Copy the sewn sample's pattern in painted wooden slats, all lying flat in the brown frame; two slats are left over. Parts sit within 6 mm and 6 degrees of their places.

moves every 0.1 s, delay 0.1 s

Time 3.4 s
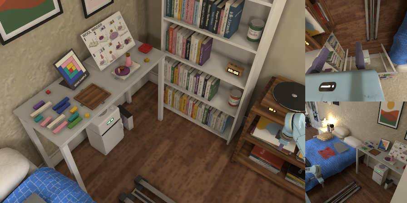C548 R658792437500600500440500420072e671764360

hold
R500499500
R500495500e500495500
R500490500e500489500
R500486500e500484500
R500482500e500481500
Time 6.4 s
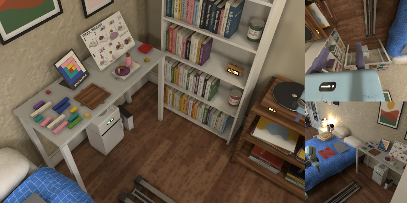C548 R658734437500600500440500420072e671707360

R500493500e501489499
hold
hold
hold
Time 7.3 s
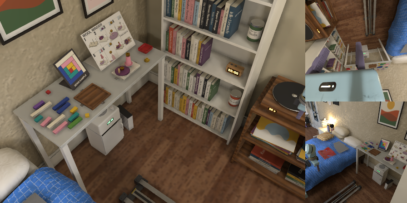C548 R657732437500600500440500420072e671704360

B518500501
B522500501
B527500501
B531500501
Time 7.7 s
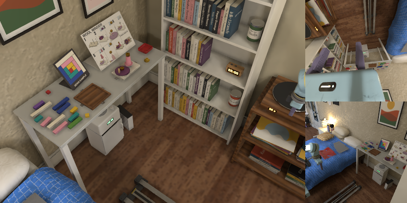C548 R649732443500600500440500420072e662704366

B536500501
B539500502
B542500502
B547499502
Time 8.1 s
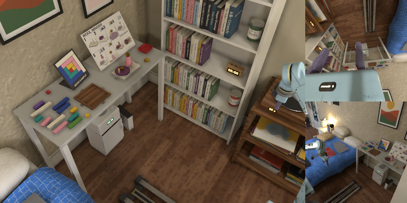C548 R637732451500600500441500419072e653704373

B550499502
B555500502
B556500502
B559499502
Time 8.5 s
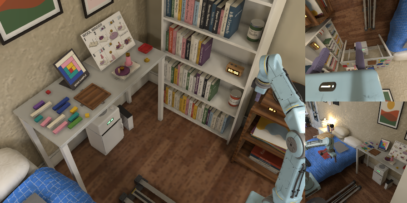C548 R618732465500600500441500419072e635704386

B562499503
B564499503
B568498503
B570498503
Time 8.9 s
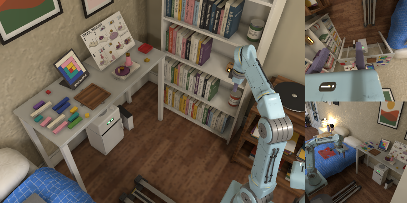C548 R595732481500600500442500419072e613704402

B570499503
B572499503
R499501501 B571498503
B572497503
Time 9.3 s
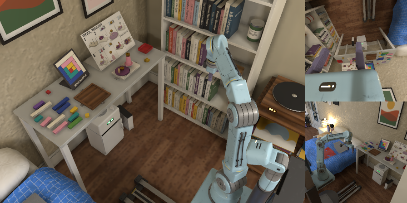C548 R569732499500600500443500418072e588704420

B573497503
B573498503
B572498502
B571497502
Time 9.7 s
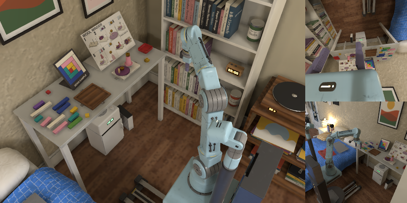C548 R543732518500600500443500418072e562704439

B572497503
B570497503
B567497503
B567497503
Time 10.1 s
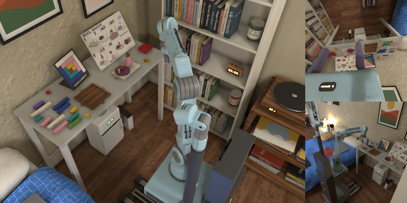C548 R518732535500600500444500417072e537704457

B566497503
B562497502
B560496502
B556497502
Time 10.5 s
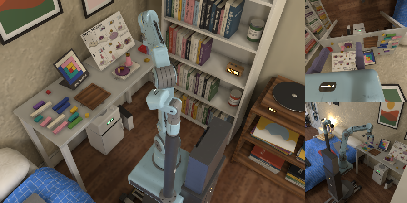C548 R494732552500600500445500417072e514704474

B553498503
B549497502
B545497502
B542497502
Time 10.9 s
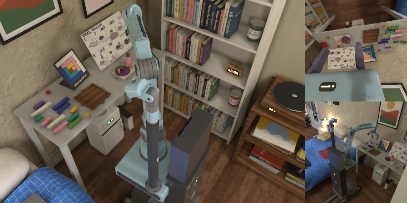C548 R475732565500600500445500416072e495704487

B538497502
B534498501
B531498501
B525498501
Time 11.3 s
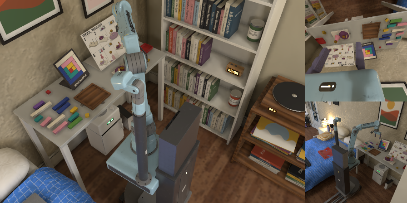C548 R462732574500600500446500416072e481704498

B521499501
B516499501
B511499500
hold
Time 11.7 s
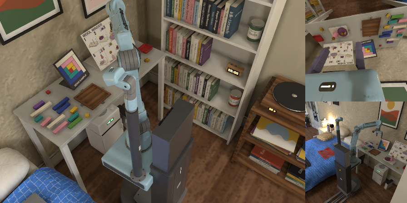C548 R454732579500600500446500416072e474704503

hold
hold
hold
hold
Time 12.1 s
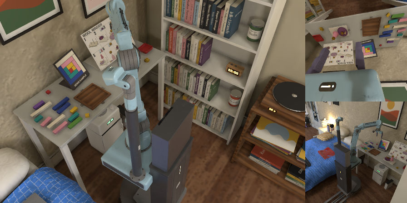C548 R454732580500600500446500416072e473704504

hold
R499501500500500500460
R492506498500498500500
R484512496500495500500
R478517494500493500500
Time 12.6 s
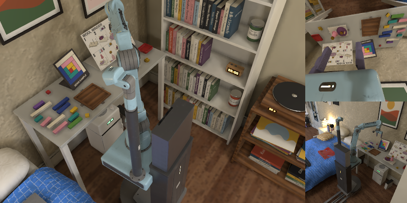C548 R452734579500600500448500415060e473704504

R475519493500492500500
R472521492500491500500
R469524492500491500500
R466526491500490500500
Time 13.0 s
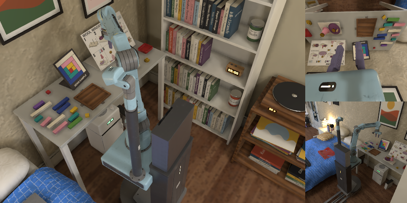C548 R441742576500600500459500409032e472704502

R464528490500489500500
R461530489500488501500
R459531490500488501500
R458532490500488500500
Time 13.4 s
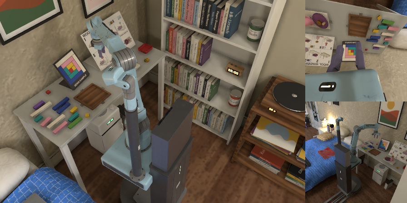C548 R424755572500600500475500403032e468705503

R457534489500487500500
R456535488500486500500
R454535488501486501500
R453536488501486501500
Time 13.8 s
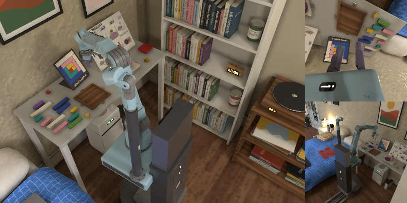C548 R405770567501600500495500400032e460706507

R452537488500486500500
R452537488500486500500
R452537488500485501500
R453537487500485501500
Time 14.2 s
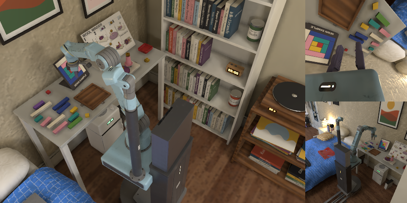C548 R384786562501600500517500401032e447711513

R452537488500486500500
R452536488500486500500
R454536489500486501500
R454536489501486501500
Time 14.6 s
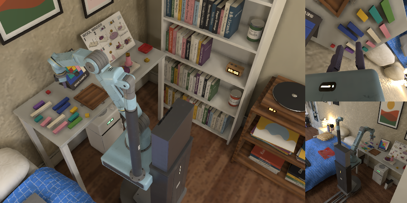C548 R363802556501600499538499407032e431720519

R455535489501486501500
R457533490500487501500
R459531491500488500500
R461530491500488500500
